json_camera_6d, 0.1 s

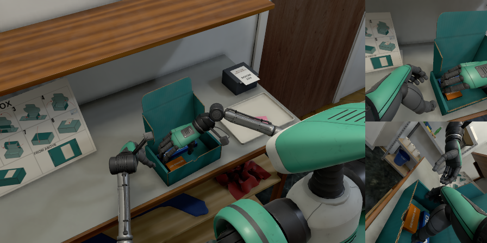R -25 123 1366, -30 64 71, -84 18 -52, 94, tips 16 -14 122, 21 95 126, 4 95 125, -13 95 121, -27 95 107. L -120 121 1269, 49 36 80, 59 54 -60, 57, tips 15 -11 124, 21 -83 125, 4 -83 125, -13 -84 122, -27 -85 109. Base. Camera 1110, -1 -71 -70
{"right": {"position": [-0.025, 0.123, 1.366], "rotation": [0.460, 0.748, -0.478, -0.835, 0.182, -0.519], "gripper": 0.094, "thumb": [0.016, -0.014, 0.122], "index": [0.021, 0.095, 0.126], "middle": [0.004, 0.095, 0.125], "ring": [-0.013, 0.095, 0.121], "little": [-0.027, 0.095, 0.107]}, "left": {"position": [-0.120, 0.121, 1.269], "rotation": [0.647, -0.761, -0.053, 0.586, 0.540, -0.604], "gripper": 0.057, "thumb": [0.015, -0.011, 0.124], "index": [0.021, -0.083, 0.125], "middle": [0.004, -0.083, 0.125], "ring": [-0.013, -0.084, 0.122], "little": [-0.027, -0.085, 0.109]}, "base": [0.000, 0.000, 0.000]}

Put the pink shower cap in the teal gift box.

{"right": {"position": [-0.020, 0.084, 1.327], "rotation": [0.453, 0.751, -0.481, -0.840, 0.177, -0.514], "gripper": 0.085, "thumb": [0.015, -0.004, 0.124], "index": [0.021, 0.094, 0.126], "middle": [0.004, 0.092, 0.125], "ring": [-0.013, 0.092, 0.121], "little": [-0.027, 0.091, 0.109]}, "left": {"position": [-0.120, 0.121, 1.269], "rotation": [0.647, -0.761, -0.053, 0.586, 0.540, -0.604], "gripper": 0.058, "thumb": [0.015, -0.010, 0.124], "index": [0.021, -0.083, 0.125], "middle": [0.004, -0.082, 0.125], "ring": [-0.013, -0.083, 0.122], "little": [-0.028, -0.085, 0.109]}, "base": [0.000, 0.000, 0.000]}
